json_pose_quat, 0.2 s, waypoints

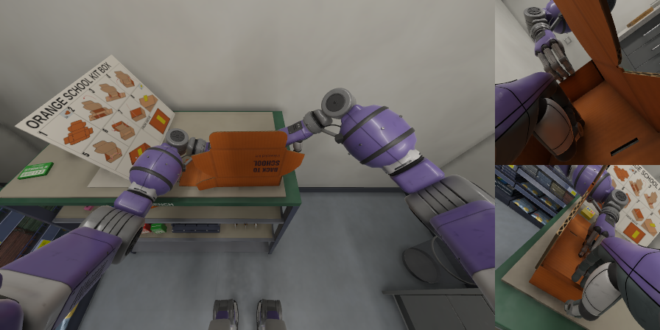R 481 -117 962, 2 2 -100, 0 100 2, 28, tips 15 24 124, 21 69 125, 4 65 121, -12 69 121. L 493 38 899, 2 -51 -86, -2 86 -51, 0, tips 22 -44 81, 17 -51 125, 6 -44 75, -10 -40 66. Base. Head 0 52. Camera 120 1 1385, 62 0 -79, 0 -100 0
{"right": {"position": [0.481, -0.117, 0.962], "rotation": [0.010, 0.002, 1.000, 0.012], "gripper": 0.028, "thumb": [0.015, 0.024, 0.124], "index": [0.021, 0.069, 0.125], "middle": [0.004, 0.065, 0.121], "ring": [-0.012, 0.069, 0.121]}, "left": {"position": [0.493, 0.038, 0.899], "rotation": [0.008, -0.011, 0.965, -0.262], "gripper": 0.000, "thumb": [0.022, -0.044, 0.081], "index": [0.017, -0.051, 0.125], "middle": [0.006, -0.044, 0.075], "ring": [-0.010, -0.040, 0.066]}, "base": [0.000, 0.000, 0.000], "head": [0.001, 0.907]}

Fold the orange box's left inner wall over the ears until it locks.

{"right": {"position": [0.481, -0.122, 0.958], "rotation": [0.002, 0.005, 1.000, 0.004], "gripper": 0.033, "middle": [0.003, 0.076, 0.129]}, "left": {"position": [0.492, 0.037, 0.892], "rotation": [0.005, -0.012, 0.967, -0.253], "index": [0.017, -0.053, 0.125]}, "head": [0.003, 0.905]}
